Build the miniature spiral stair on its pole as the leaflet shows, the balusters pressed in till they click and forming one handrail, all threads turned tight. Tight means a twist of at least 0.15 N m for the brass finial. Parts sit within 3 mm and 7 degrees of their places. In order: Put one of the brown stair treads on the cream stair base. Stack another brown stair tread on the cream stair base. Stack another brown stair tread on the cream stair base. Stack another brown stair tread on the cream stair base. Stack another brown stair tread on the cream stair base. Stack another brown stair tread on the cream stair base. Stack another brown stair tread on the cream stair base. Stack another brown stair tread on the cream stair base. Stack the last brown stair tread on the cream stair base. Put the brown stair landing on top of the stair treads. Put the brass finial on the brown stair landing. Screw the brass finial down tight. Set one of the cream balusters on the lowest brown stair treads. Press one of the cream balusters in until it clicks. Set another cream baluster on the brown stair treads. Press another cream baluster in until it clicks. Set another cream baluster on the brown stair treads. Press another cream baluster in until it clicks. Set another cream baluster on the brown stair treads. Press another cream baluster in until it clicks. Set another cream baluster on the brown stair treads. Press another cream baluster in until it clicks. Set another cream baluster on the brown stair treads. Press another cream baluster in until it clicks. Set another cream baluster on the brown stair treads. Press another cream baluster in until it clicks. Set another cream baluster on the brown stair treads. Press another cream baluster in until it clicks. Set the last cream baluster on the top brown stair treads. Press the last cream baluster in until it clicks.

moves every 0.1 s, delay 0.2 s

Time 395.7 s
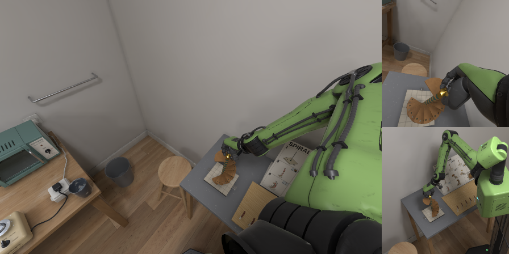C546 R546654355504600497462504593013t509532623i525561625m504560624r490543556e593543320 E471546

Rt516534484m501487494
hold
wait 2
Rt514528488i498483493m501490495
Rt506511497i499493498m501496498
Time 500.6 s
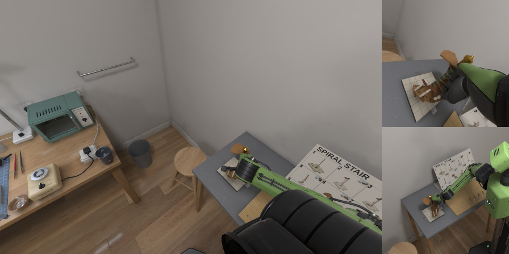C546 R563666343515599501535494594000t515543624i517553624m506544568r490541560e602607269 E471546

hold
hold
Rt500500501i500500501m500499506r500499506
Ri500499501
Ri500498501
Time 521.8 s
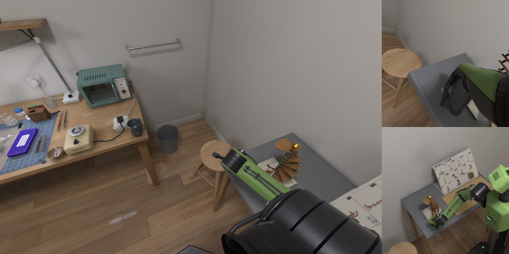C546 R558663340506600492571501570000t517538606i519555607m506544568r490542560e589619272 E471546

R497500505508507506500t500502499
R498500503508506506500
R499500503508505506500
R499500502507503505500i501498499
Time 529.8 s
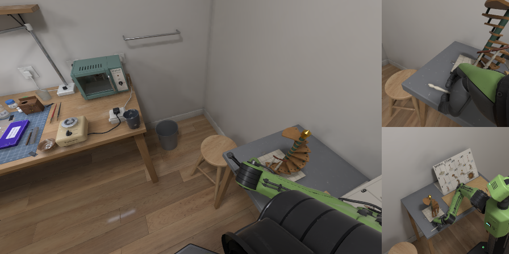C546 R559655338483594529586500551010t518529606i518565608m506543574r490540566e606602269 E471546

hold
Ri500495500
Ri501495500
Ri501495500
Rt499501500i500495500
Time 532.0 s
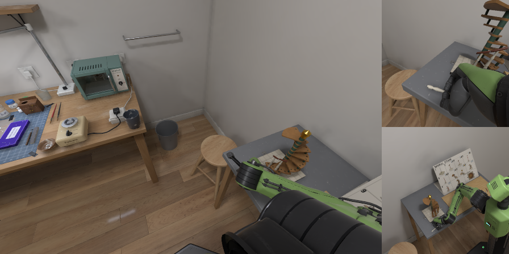C546 R559654338483594529586500551000t517536606i519552608m507544567r490542559e606600269 E471546

R500473500e501475502
R500474501e501475501
R500475501e501476501
R500477500e501476500
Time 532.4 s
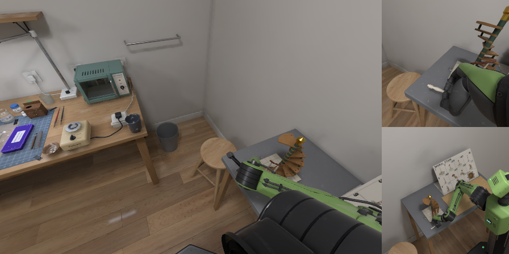C546 R559653338483594530586499551000t517536606i519553608m507544567r490541560e606600269 E471546

R500476500e501476500
R500476500e501476500
R500477500e501476500
R500476500e501476500
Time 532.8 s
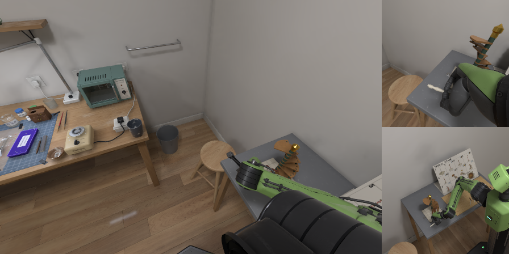C546 R559653338483594530586499551000t517536606i519553608m507544568r490541560e606600269 E471546

R500477500e501476500
R500476500e501476501
R500476500e501477500
R500476500e501476501
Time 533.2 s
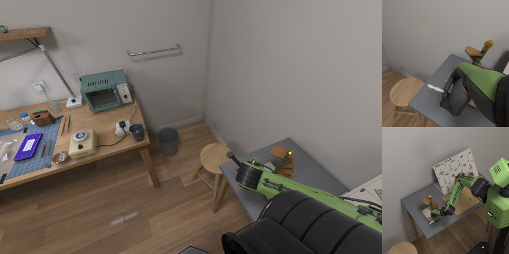C546 R559653338483594530586499551000t517536606i519553608m507544568r490541560e606600269 E471546

R500477501e501477500
R500477500e501476501
R500478500e500477500
R500482500e500479498
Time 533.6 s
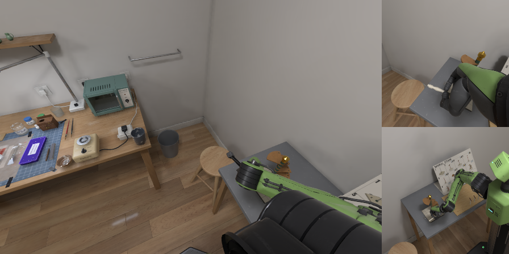C546 R559653338483594530586499551000t517536606i519553608m507544568r490541560e606600269 E471546

R500488500e500485498
R500494500e500492499
R500498500500500500500
hold
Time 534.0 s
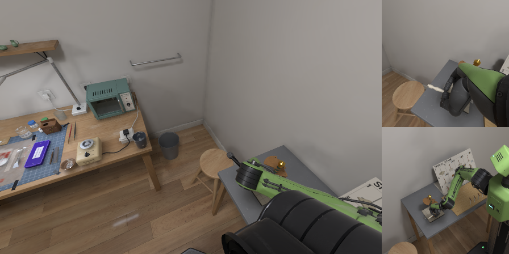C546 R559654338483594529586500551000t517536606i519553608m507544568r490541560e606601269 E471546

Rt501502499r500500501
hold
hold
R500501500500497499500
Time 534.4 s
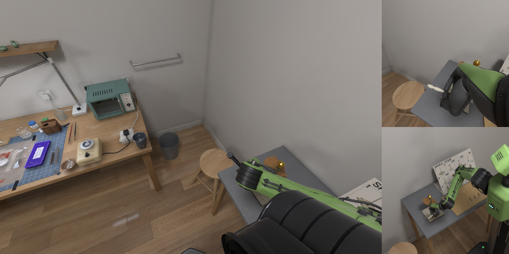C546 R559654338483594529586500551000t518536606i519553608m507544568r490541560e606601269 E471546

R500503501499492498500
R500506501498487497500
R500509500497482496500
R500510500497479495500
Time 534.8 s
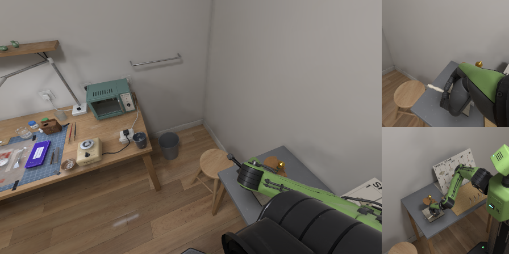C546 R559656338482595526580499559000t518536606i519553608m507544568r490541561e608598269 E471546

R500510499496478494500
R501510498496479495500
R501510498496479495500
R501511497496479495500
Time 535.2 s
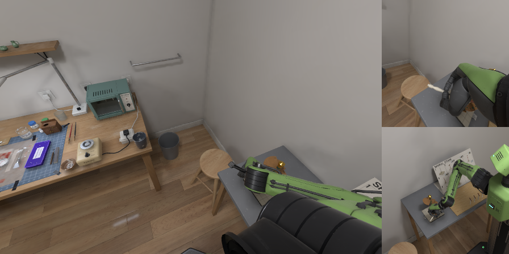C546 R559660337484597516558497581000t518536606i519553608m507544568r490541561e612589272 E471546

R502511496496479496500
R503512495496479496500
R502512495496478495500
R502512494496478495500
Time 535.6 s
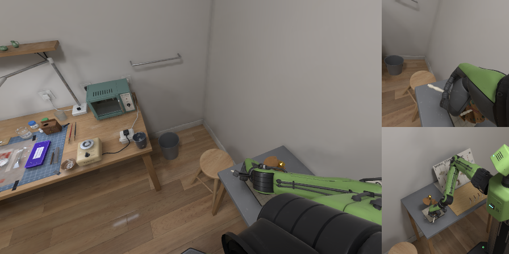C546 R561665336487599505530499595000t518536606i519553608m507544568r490541561e615580277 E471546

R503512493496479495500
R504513493497479496500
R504513493498478496500
R504513492498478497500
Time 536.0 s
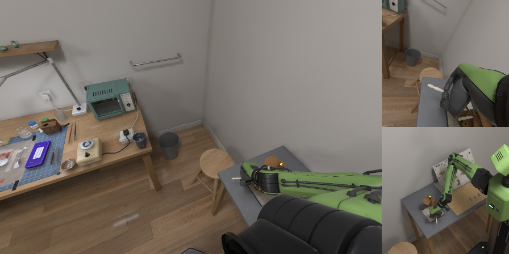C546 R562671332495600496495503600000t518536606i519553608m507544568r490541561e616576279 E471546

R504512491499478497500
R504512490500478498500
R504512490501478499500
R505511490502478499500
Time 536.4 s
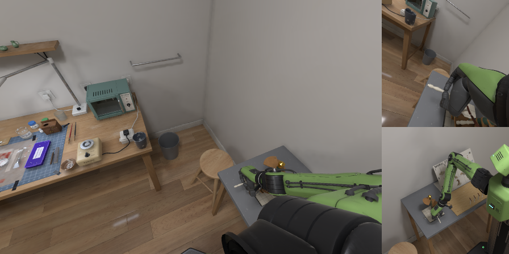C546 R564676329500600495467505594000t518536606i519553608m507544568r490541561e616575278 E471546

R506510489503479499500
R506510488504479500500
R505509488505479501500t501503499r500500499
R505508488507479501500i501497498
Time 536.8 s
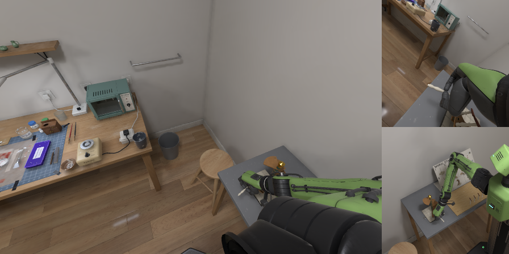C546 R567681325502600499439502579000t518536606i519553608m507544568r490541561e617577275 E471546

R506507487508479500500t501504499i501496498m500501499r500501498
R507506486509480500500m500501498
R507505486509480501500r500501498
R507505486510481501500t501504498m500500498
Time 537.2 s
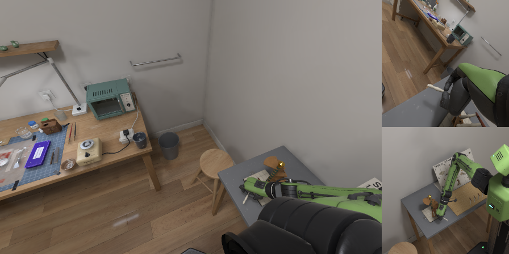C546 R569684320500599511418494556000t518537606i519553608m507544567r490542559e617579270 E471546

R507504486512481501500t501503499i500497498
R507503485513482501500t501502499m500500501r500500501
R508502484514483501500r500499502
R508502484515484500500m500500502
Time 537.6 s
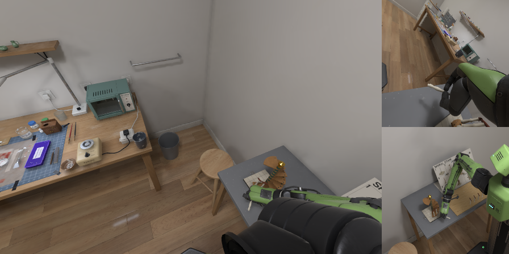C546 R572686314493596527406485530000t518536607i519553608m507544565r490542558e617581264 E471546

R508501483516485500500m500500502
R508500483517486501500
R509499482518487501500
R509498481518488500500
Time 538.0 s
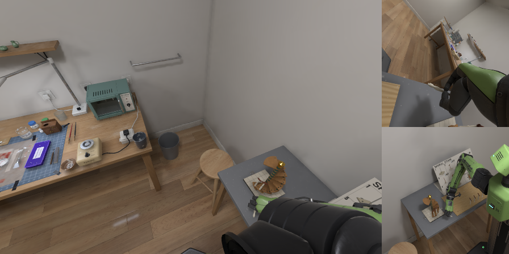C546 R575686308484587546402480504000t518536607i519553608m507544567r490541560e617583257 E471546

R509497480519489500500
R510496480520490500500
R510495479520491500500
R511494478521492499500
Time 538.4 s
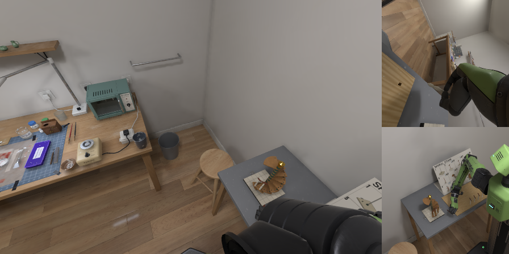C546 R579684300473569567404482479000t518536607i519553608m507544568r490541560e615586249 E471546

R511493477521494499500
R511492477521495499500
R510492478520496499500
R508493482516498499500
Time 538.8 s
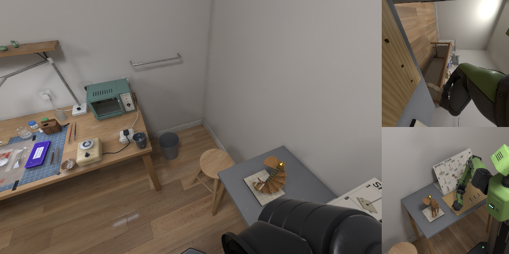C546 R583681292467549581406490468000t519536607i519553608m507544568r490541560e613589241 E471546

R506495487511499499500
R503497494
R501499498502500499500
hold
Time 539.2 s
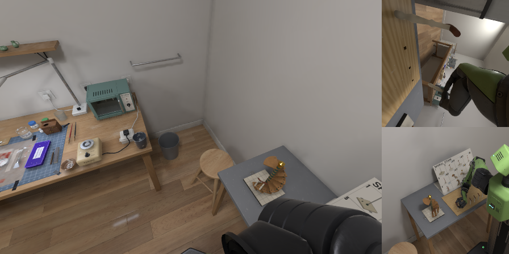C546 R586678286465535587407497464000t519536607i519553608m507544568r490541560e611591237 E471546

hold
R499500503500500499500
R497501506
R498501505501500499500
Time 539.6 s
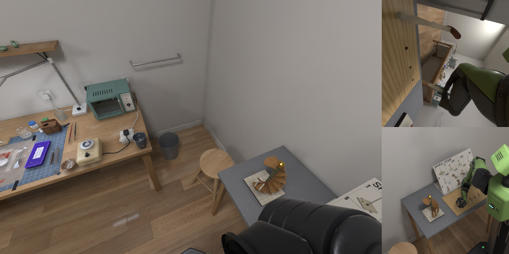C546 R586678286465535587407498464000t519536607i519553608m507544568r490541560e611591237 E471546

R499501502
hold
hold
hold
R500505500e500505500
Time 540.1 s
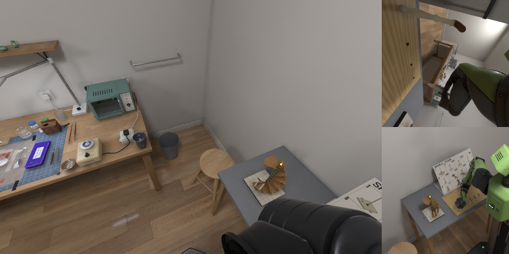C546 R585678288466534587407499464000t519536607i519553608m507544568r490541560e611591237 E471546

R500513500e500513500
R500520500e500520500
R500521500e500521500
R500516500t499502499r500500501e500516500
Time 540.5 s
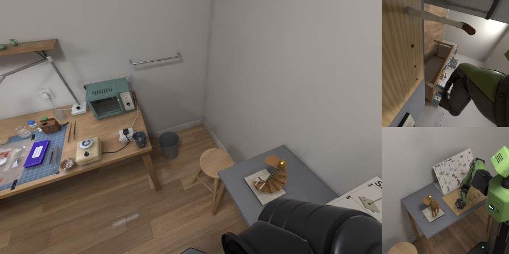C546 R585679288466534587407499464000t519536607i519553608m507544568r490541560e611590237 E471546

hold
R499501500
hold
hold
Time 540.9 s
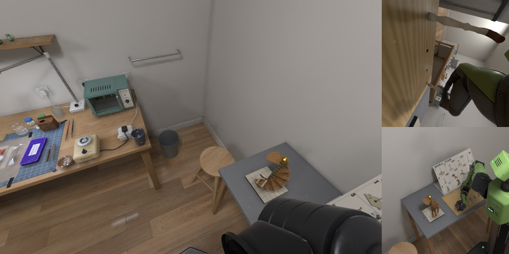C546 R585679288466534587407499464000t518536607i519553608m507544568r490541561e611591237 E471546

hold
R501500498
R501500497
R501500497
hold
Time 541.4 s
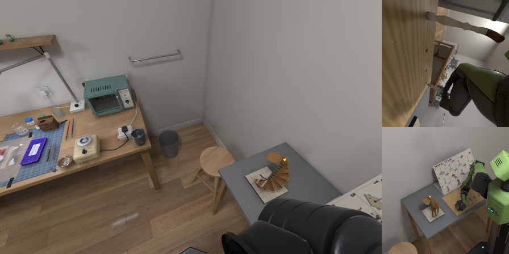C546 R586679287466534587407499464000t518536607i519553608m507544568r490541561e611591237 E471546

hold
hold
R499501500500501500500
R499503500
hold
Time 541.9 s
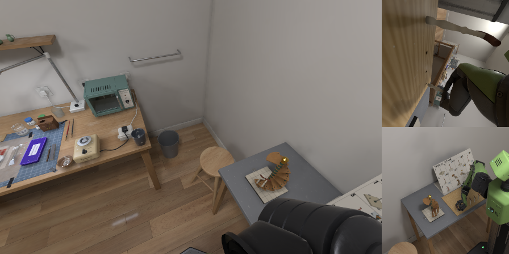C546 R586679287466534588407499464000t518536607i519553608m507544568r490541561e610591237 E471546

hold
hold
R500503499500501500500
R500505499500503500500
R500504499
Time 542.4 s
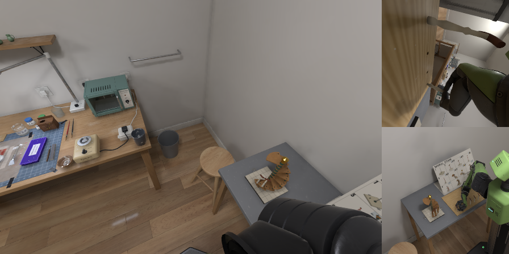C546 R586680287468534588406499466000t518536607i519553608m507544568r490541561e610592236 E471546

R500502500
hold
hold
R500500498
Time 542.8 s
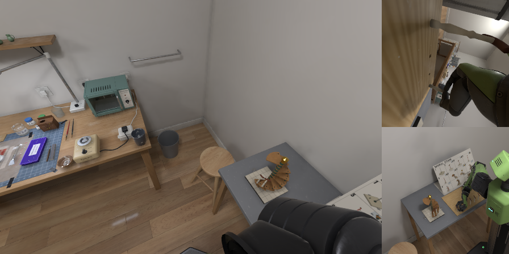C546 R586681287469534589405499468000t517536606i519553608m507544568r490541561e609594236 E471546

R501500497
hold
hold
hold
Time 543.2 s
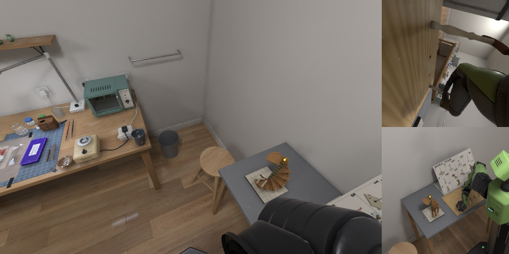C546 R586681286470534589405499468000t517536606i519553608m507544568r490541561e609593235 E471546

Rt500501499i500499499
Rt500501500i500499500
Rt500498500i500502500
Rt500497500i500503500
Rt500495500i499504500
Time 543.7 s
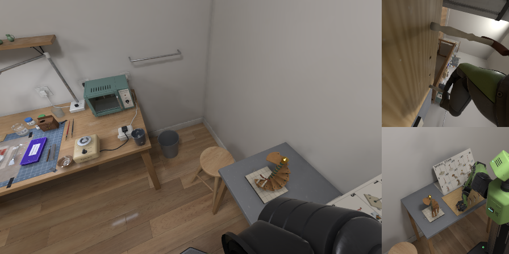C546 R586681286470534589405499468000t517536606i519553608m507544568r490541561e609593235 E471546

Rt500493500i499510500m500500502r500499502
Rt500497500r500499504
Rr500499504
Rm499499504r500500503
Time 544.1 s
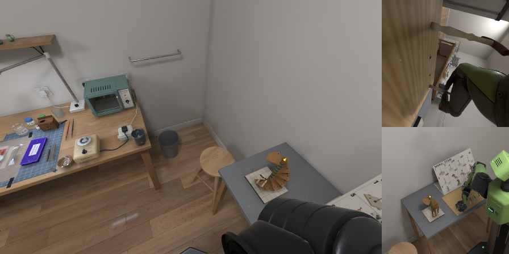C546 R586681286470534589405499468008t517530606i518562608m507544569r490540562e609593235 E471546

Rm499499504r500500502
hold
Rm500500502
hold
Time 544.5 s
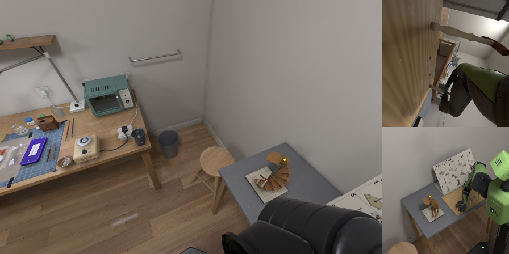C546 R586681286470534589405499468008t517531606i518564608m506543573r490540566e609593235 E471546

hold
hold
R502495495500498501500
R504490490500497501500
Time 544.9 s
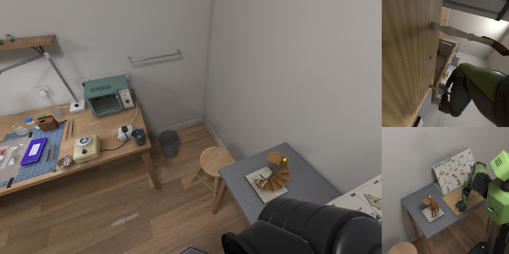C546 R586681286470534589405499468008t517531606i518564608m506543574r490540566e609593235 E471546

R505487486501496502500
R505485486501496503500
R505485485501496503500
R505486487501496502500
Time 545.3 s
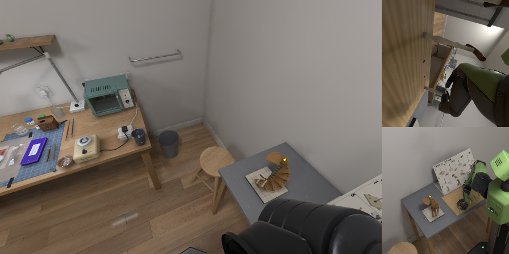C546 R588676281464533587407497463008t517531606i518564608m506543574r490540566e611590235 E471546

R503491492
hold
hold
hold
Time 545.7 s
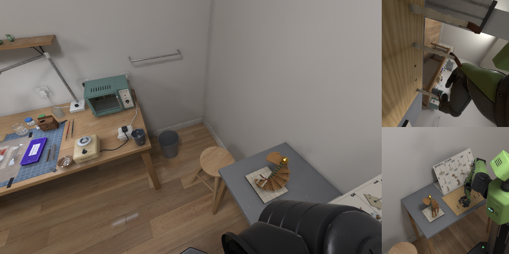C546 R589672277460532586409495460008t517531606i518564608m506543574r490540566e612587234 E471546

R500498500
R500491500e500492500
R499482500e500483500
R499475500e500477501
R499473500e501475501
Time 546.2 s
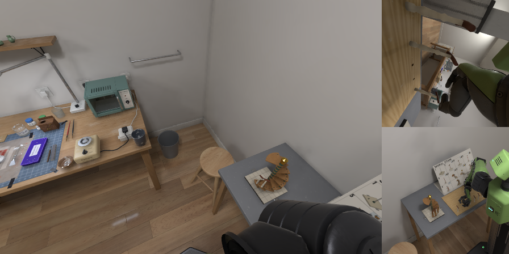C546 R589672277460531586409495460008t517531606i518564608m506543574r490540566e612588234 E471546

R500474501500500500500e501477501
R500479501e499480500
R500487500e499488499
R500496500
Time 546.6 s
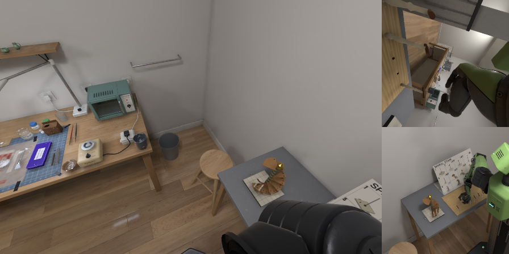C546 R589672277460531586409495459008t517531606i518564608m506543574r490540566e612587235 E471546

hold
hold
hold
hold
